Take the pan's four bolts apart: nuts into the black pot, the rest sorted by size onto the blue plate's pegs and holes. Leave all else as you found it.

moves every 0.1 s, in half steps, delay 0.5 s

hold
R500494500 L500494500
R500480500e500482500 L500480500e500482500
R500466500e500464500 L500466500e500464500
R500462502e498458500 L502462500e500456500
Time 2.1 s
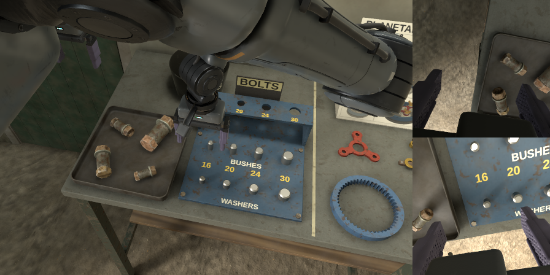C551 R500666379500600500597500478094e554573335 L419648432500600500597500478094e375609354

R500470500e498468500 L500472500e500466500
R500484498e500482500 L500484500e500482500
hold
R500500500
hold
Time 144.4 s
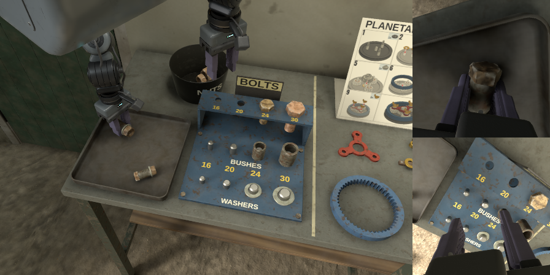C551 R512639413500600500584500554046e569541377 L440700417504600497562500579028e410574467

L500442500
L501420502
L503406501497496499500
L508416499490472491500
L516436498482444481500
L522452496477432479500
L526458496473430478500
L529466498467428480500
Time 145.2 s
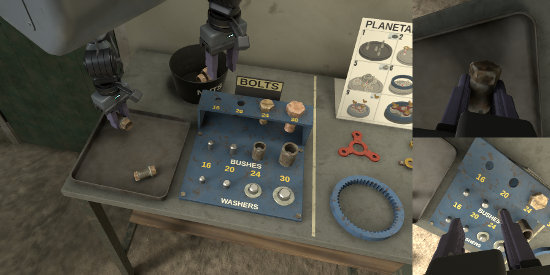C551 R512639413500600500584500554046e569541377 L440690417504600497562500579028e406569471

L530470499463430482500
L532472499459432483500
L532476499456434485500
L532480499453436488500
L532480501449440489500e492500495
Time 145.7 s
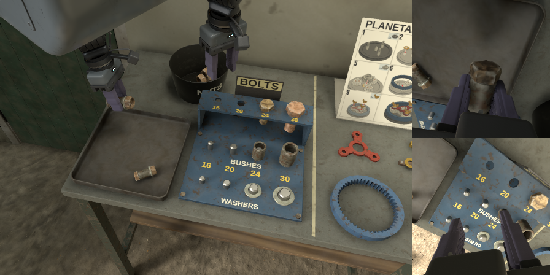C551 R512639413500600500584500554046e569541377 L445672417522597487519509598028e388557473

L534480500443442491500
L534482500442444494500
L531486497438448495500
L533486498437452496500
L535486502433456498500
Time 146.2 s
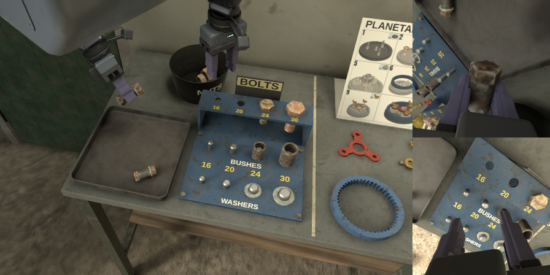C551 R512639413500600500584500554046e569541377 L453666416549583474462548579028e378554470

L535486502431460498500
L532486501427464500500
L534488500426466502500
L537488501424472503500
R494502502 L537488501424476503500
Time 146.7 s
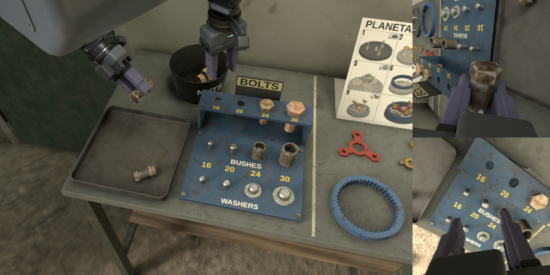C551 R512639413500600500584500554046e569541377 L463661416570561463440578515028e378557467

R465502509 L539488502422480504500
R428504514e450510542 L541488502420484504500
R403504520e424496565 L544488505424490503500
R393504523e412494567 L544488505433494504500
R406504523 L529492502458498503500
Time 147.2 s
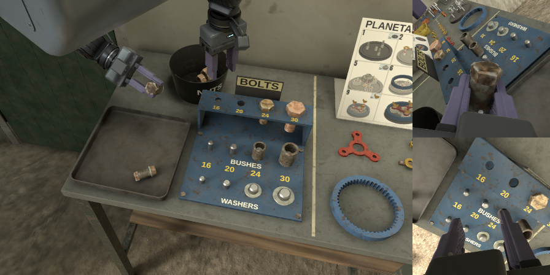C551 R512639413500600500584500554046e569541377 L472658416584532456446562443028e380566462

R428502514 L509496501485500501500
R462500508
R488500502
hold
hold
